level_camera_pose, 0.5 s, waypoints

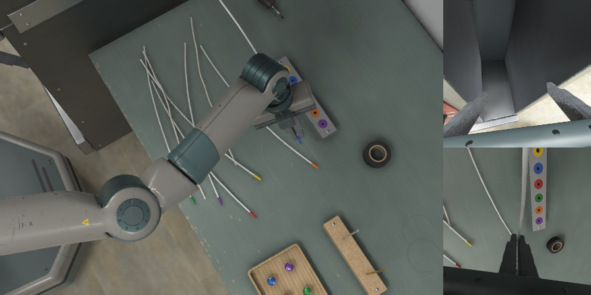R 170 1209 371, 34 93 -12, 92 -30 26, 4. L -519 1355 652, 68 73 5, 41 -32 -85, 128. Camera 2096, 0 96 27, 100 0 0
R542802343534593488592470526004 L370839413568573505541468415128

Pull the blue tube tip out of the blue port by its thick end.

R542808330542584467581481556002 L370839413568573505541468414128
